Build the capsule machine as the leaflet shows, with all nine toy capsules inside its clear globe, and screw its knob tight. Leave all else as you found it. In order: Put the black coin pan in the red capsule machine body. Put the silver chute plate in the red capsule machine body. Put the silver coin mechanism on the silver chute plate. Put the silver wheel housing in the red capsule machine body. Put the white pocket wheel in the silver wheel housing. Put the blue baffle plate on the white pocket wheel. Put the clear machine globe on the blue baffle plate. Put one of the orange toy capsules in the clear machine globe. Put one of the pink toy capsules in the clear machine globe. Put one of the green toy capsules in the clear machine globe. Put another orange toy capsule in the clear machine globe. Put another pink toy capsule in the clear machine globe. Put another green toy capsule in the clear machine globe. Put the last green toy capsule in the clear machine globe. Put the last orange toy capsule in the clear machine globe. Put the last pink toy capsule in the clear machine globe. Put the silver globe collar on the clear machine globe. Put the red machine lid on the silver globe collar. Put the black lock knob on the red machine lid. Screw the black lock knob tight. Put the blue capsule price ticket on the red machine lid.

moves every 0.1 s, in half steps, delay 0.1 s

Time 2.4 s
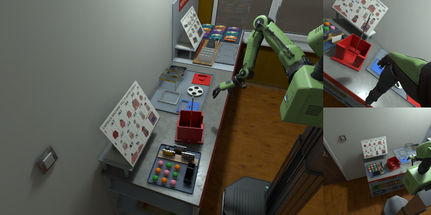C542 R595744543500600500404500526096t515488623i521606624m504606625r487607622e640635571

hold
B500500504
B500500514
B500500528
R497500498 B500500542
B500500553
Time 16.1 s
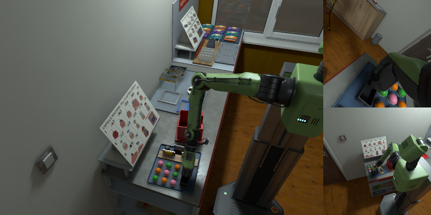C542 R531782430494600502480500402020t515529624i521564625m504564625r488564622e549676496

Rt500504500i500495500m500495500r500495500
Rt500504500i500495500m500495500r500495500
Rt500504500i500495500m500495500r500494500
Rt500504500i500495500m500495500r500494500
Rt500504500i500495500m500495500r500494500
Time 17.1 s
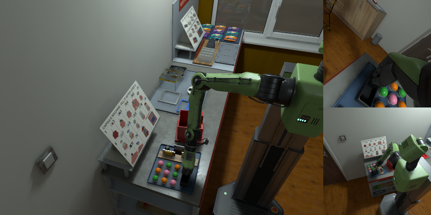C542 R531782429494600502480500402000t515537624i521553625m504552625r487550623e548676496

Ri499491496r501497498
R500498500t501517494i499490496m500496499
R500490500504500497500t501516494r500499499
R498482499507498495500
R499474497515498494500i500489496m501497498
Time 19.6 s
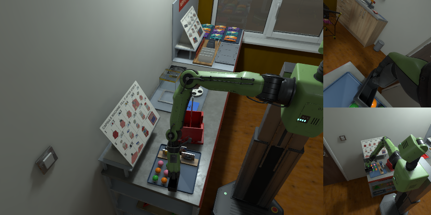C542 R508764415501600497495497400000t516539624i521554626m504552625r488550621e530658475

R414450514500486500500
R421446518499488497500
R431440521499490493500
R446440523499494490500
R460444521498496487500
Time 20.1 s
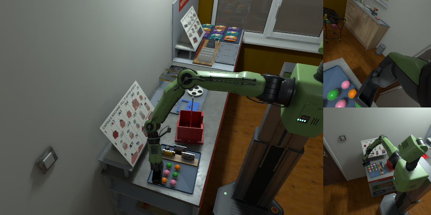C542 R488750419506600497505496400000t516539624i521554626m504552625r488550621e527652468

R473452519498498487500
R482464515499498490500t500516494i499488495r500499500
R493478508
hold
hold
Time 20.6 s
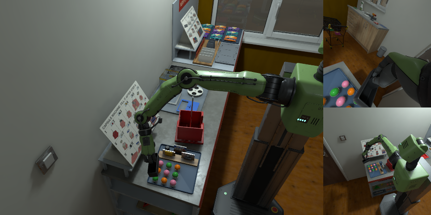C542 R484741423513599496507495400000t516539624i522553626m504552625r487550622e526651467

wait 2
R500500500
B498500500
B493500500
B484500500
B475500500
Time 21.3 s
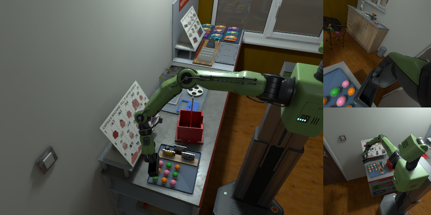C542 R485742424513599496507495400000t516539624i522553626m504552625r487550622e528651469

B466500500
B459500500
B452500500
B446500501
B440500501
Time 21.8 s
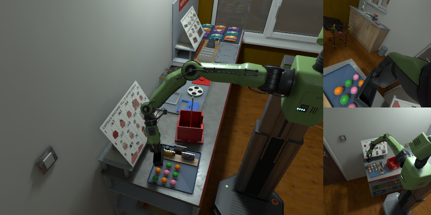C542 R493742443513599496507495400000t516539624i522553626m504552625r487550622e536651490

Rm500497499r501497499 B436500501
B432500500
B429500500
B427500500
B426500501
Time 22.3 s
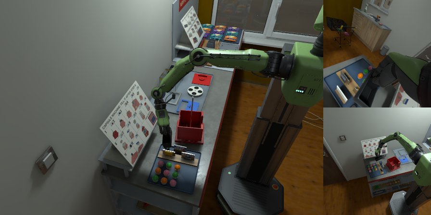C542 R505742476513599496507495400000t516539624i522553626m504552625r488550622e549651523

B427500501
B429500501
R500500500 B432500500
B435500500
B439500500
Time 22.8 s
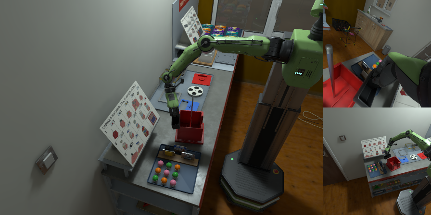C542 R519742510513599496507495400000t516539624i522553626m504552625r488550622e562651557

B444500501
R501500498501500498500 B451500501
R499500497 B458500500
B466500500
B474500500
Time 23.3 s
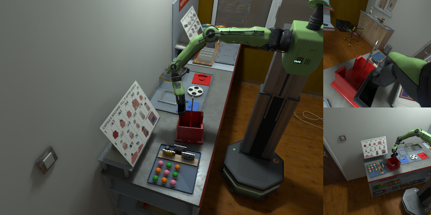C542 R529742535513599496507495400000t516539624i522553626m504552625r488550622e571651580

B482500500
B491500500
hold
hold
hold
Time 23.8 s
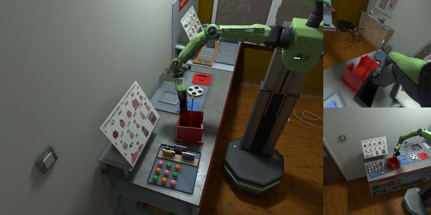C542 R531742541513599496507495400000t516539624i522553626m504552625r488550622e572651584

hold
hold
hold
R501494498
R499488497
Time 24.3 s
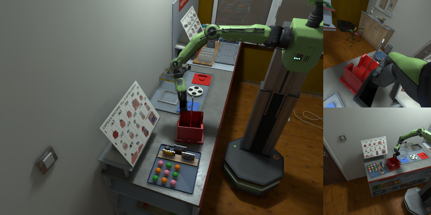C542 R531742541513599496507495400000t516539624i522553626m504552625r488550622e572651584

hold
R502496501
hold
hold
hold
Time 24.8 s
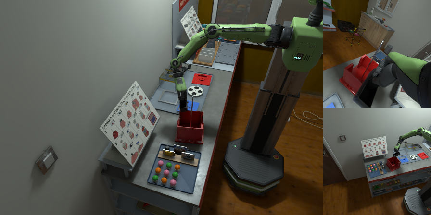C542 R531740540514599496507495400000t516539624i522553626m504552625r488550622e572650584

R503508479499502506500
R507516456497504514500
R509520439494506519500
R510518437493508521500
R512514442494508519500
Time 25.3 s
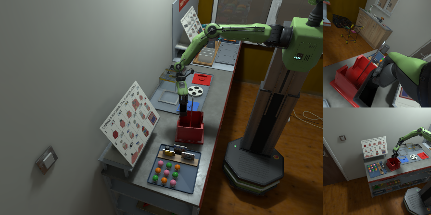C542 R532744529502600492504492400000t516539624i522553626m504552625r488550622e572650585

R513508452495506518500
R512504463495504513500
R508500473497504510500
R503500486
R501500494
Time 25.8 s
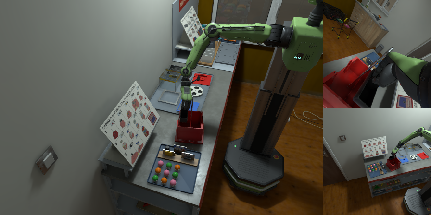C542 R534745520491599490501490401000t516539624i522553626m504552625r488550622e573650585

hold
hold
hold
hold
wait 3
R501502498
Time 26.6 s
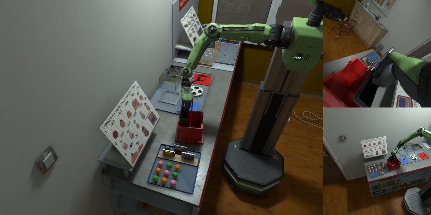C542 R533746520491599489501489401000t516539624i522553626m504552625r488550622e573650585

R503512499e500514500
R500528500t500515495e501530503
R500544500e501544503
R498556499e502552505
R499556497e502552505
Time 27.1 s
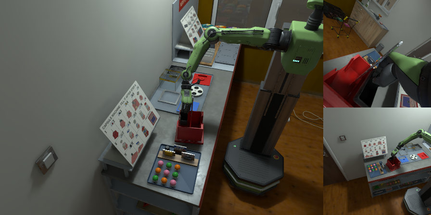C542 R534754521490599489500489401000t516539624i522553626m504552625r488550622e573659586

R499552497e501550503
R499550497e501548503
R499552497e501548503
R499550497e501548503
R499550497e501548503
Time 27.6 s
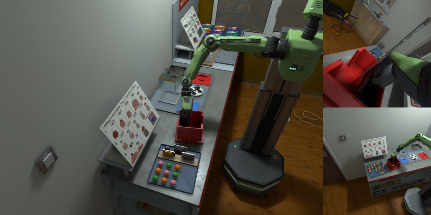C542 R534767521490599489500489401000t516539624i522553626m504552625r488550622e573671586

R497544496e500544500
R497532496e497536496
hold
hold
hold
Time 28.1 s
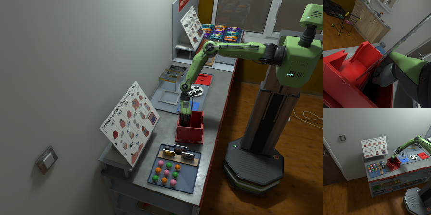C542 R533773520491599489501489401000t516539624i522553626m504552625r488550622e573678585

hold
hold
R498500499499500502500
R496500500501500503500
R496500500501502503500
R497500501501502503500
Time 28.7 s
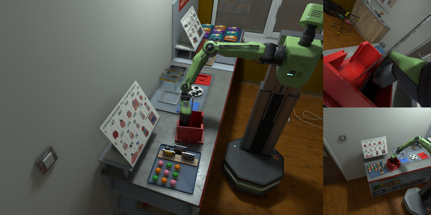C542 R533773520490599490501490401000t516539624i522553626m504552625r488550622e573678585

R499500502499500502500
hold
R500500500
hold
hold
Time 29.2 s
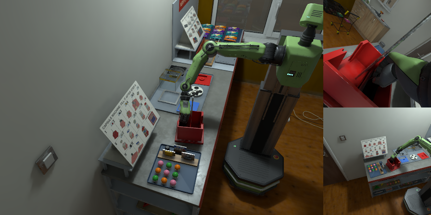C542 R532774520489599489500489401000t516539624i522553626m504552625r488550622e573679586

hold
R500502500
R500504500
R500506500
R501506498
R500508500
R500508500
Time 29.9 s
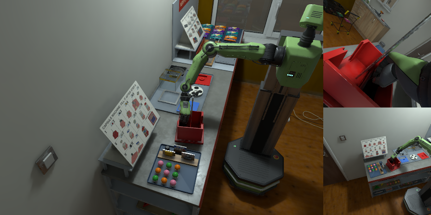C542 R532775520489599489501489401000t516539624i522553626m504552625r488550622e573680586

R500510500
R500510500
R501508498
R501508498
R502506501
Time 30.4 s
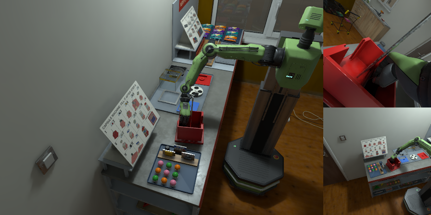C542 R532777520489599489501489401000t516539624i522553626m504552625r488550622e573683586

R502506501
R500504500
hold
R500500500
hold
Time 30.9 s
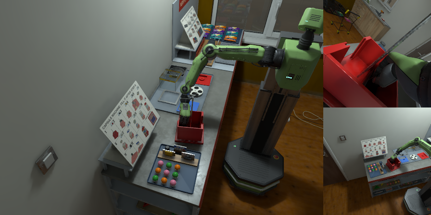C542 R532779520489599489501489401000t515538624i521554625m504553625r488550622e573684586

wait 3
Rt501513495i498490496
Rt500506498i499496498m500499499r500499499
Rt500499500i501500500m500501500r500501500
Rt500498500i501502500m500502500r500502500
Rt500497500i501503500m500503500r500503500
Rt500496500i500504500m500504500r500504500
Rt500495500i500506500m500507500r500509500
Rt500497500r500509500
Ri499503500
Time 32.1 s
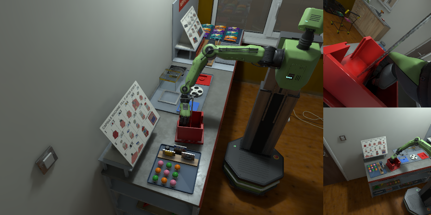C542 R532779520489599489501489401012t515533624i522560626m504559625r488558622e573684586

Rr500502500
hold
hold
R502496501
R502490501
R502478501e500478500
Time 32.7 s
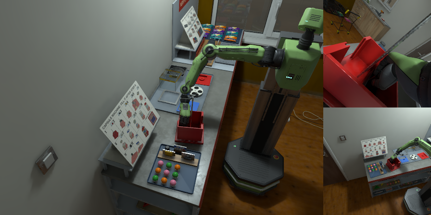C542 R532778520489599489501489401015t515532624i521562626m504561625r488562622e573683586

R501466498e500466500
R501454498e499458497
R502444501e497452496
R502442501e497450496
R503446502e499452497
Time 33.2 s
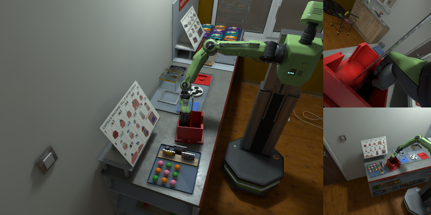C542 R532767520490599489501489401015t515532624i521562626m504561625r488562622e573672585

R503450502e500454500
R503450502e500454500
R503450502e500454500
R503448502e500454500
R503448502e500454500
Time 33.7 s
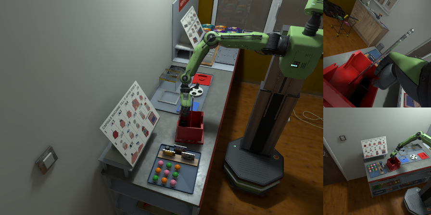C542 R532755520490599489501489401015t515532624i521562626m504561625r488562622e573659585

R503450504e500454500
R503450504e500454500
R505450503e500454500
R503452502e500454500
R503458502e501458503
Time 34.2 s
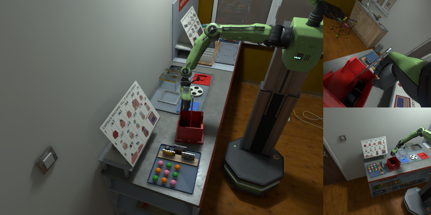C542 R532742520490599489501489401015t515532624i521562626m504561625r488562622e573647585

R503470502e503468504
R502484501
R500496500
hold
hold
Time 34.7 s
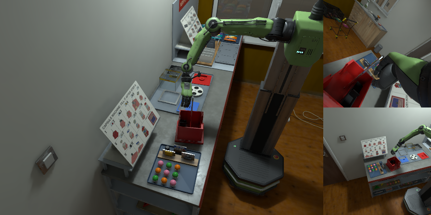C542 R533737520489599489501489401015t515532624i521562626m504561625r488562622e573643586

hold
hold
Rt499498501i500503501m500501501
Rt499487502i501516503m500510502r500495497
Rt499472502i502531502m501525503r502480480
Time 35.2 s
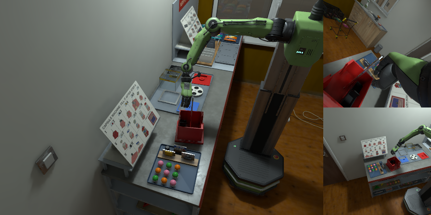C542 R532737520489599489501489401023t515528625i521568627m504564626r488560621e573643586

Rt500463498i502535498m502532501r502476459
Rt501469496i502526495m502531498r503486455
Rm501521497r500500470
Rr500501487
Rr500501495
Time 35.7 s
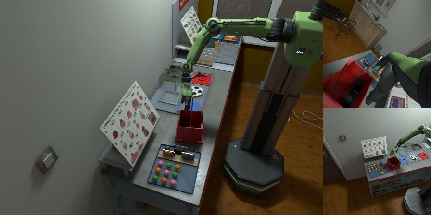C542 R532737520489599489501489401096t515488623i523601626m506605626r490540569e573643586

Rr500501497
Rm500501500r500501498
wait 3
B501500500
B506500500
B514500500
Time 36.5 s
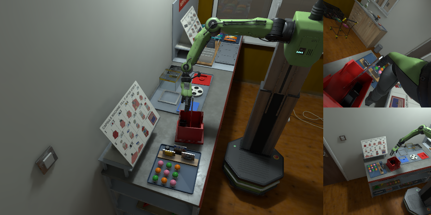C542 R532737520489599489501489401096t515488623i523601626m506606625r490540566e573643585

B524500500
B533500500
B541500500
B549500499
B555500499
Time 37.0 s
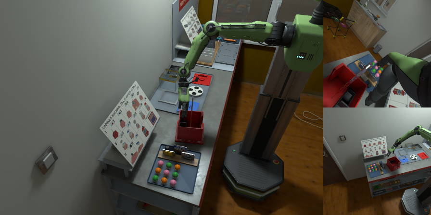C542 R526737503489599489501489401096t515488623i523601626m506606625r490540566e566643568

B561500499
B565500499
B569500499
B571500499
B573500500
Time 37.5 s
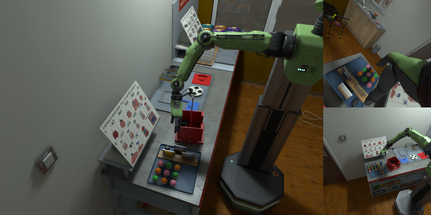C542 R513737471489599489500489401096t515488623i523601626m506606625r490540566e554643536

B573500500
B571500499
B568500499
B565500499
B561500499
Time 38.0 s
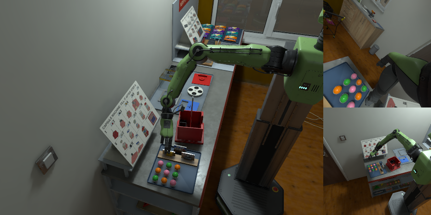C542 R500737437489599489500489401096t515488623i523601626m506606625r490540566e540643502

B554500499
B547500500
B540500500
B532500500
B523500500
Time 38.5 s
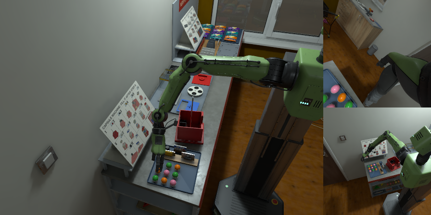C542 R491738415489599489500489401096t515488623i523601626m506606625r490540566e532643480

B513500500
B505500498
B500500488
B500500471
R502500505 B500500453
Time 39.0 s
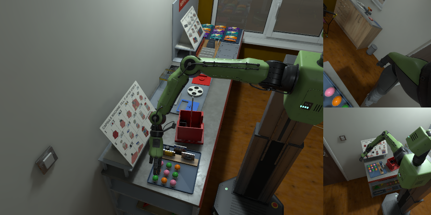C542 R488737418488599490496489401096t515488623i523601626m506606625r490540566e531642482

B500500440
R498500503 B500500433
B500500432
B500500436
B500500446
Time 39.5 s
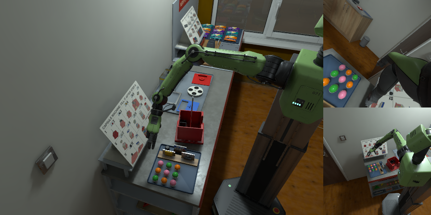C542 R485737459486599492474489404096t515488623i523602626m506606625r490540566e542643510

B500500460
R500500496 B500500478
R501500494
R501498494
hold
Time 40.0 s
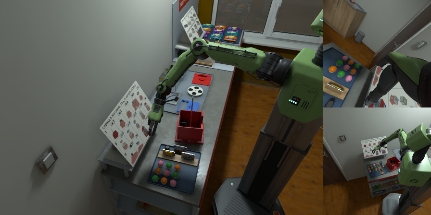C542 R486737472486599494466489407096t515487623i523602626m506606625r490540566e547643519

hold
hold
hold
hold
hold
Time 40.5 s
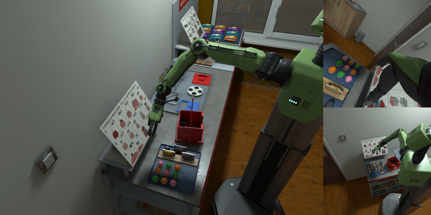C542 R486737471486599494466489406096t515487623i523602626m506606625r490540566e546642519

hold
hold
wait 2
R500504500498508499500t500512502i500497500m500494500
R500510500496518500500t500518502i500490500m500488500
R500518500495526502500m500488500
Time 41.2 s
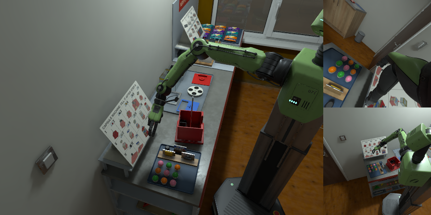C542 R486738471486599493463489408091t515494624i523598627m506603625r490540566e547644520

R502522501495530502500t500511500m500488500
R502522501493534501500t500511500i500493499m500488500
R502522501493534501500t500513500i500490500m500488500
R502522501493536501500t500511500i500489500m500488500
R503520502493536501500t500509500i500489500m500488500
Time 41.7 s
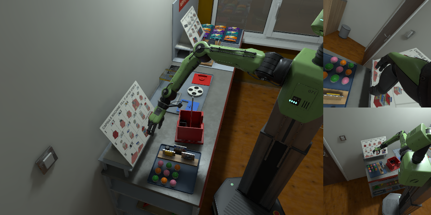C542 R486743472483598492438483423053t515515625i523584626m506582626r490540566e553652525

R503520502493534501500t500509500i500489500m500488500
R503518502493534501500t500502500i500489500m500495500
R503518502494534499500t500503500i500494500m500495500
R503518502494534499500t500502499i500499499m500498499
R505518503493536501500t500508498i500497499m500495499r500500498
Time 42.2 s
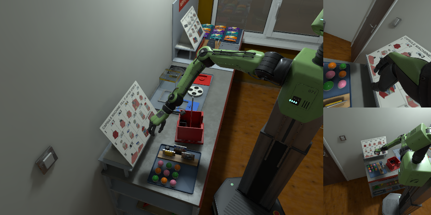C542 R487748472481598492417479447030t515524625i523569626m506569626r490540566e558661527

R505516503493536501500t500502500i500498500m500499500r499500500
R507516504493534501500t500507498i500495499m500497499r500500499
R507514504494534499500t500498501i500500501m500501501r500500501
R505514503494536499500
R505514503494536499500
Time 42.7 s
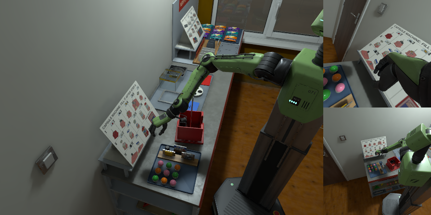C542 R488753473479597492405478478023t515529624i523566625m506567625r490540566e565672528

R506514501494534499500
R505514503494534499500
R505514503495534497500
R505512503495534497500
R504512500495536497500
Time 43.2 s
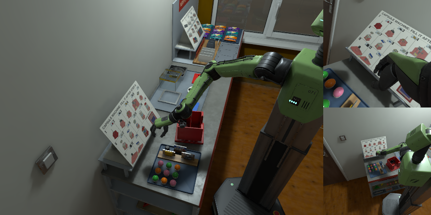C542 R490756474479597493403479510026t515526625i523567626m506567626r490540566e569683524

R504512500495536497500
R506512501496534495500
R506510501496532495500
R503506502497522498500
R500502500498508499500
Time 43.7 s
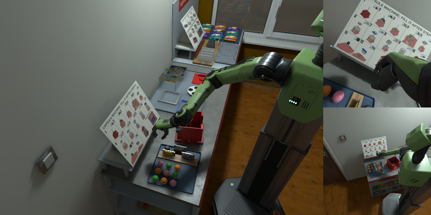C542 R491760475480598495410484540026t515526625i523567626m506567626r490540566e572691518

hold
hold
hold
hold
R502504501498514499500
R506508501496528495500
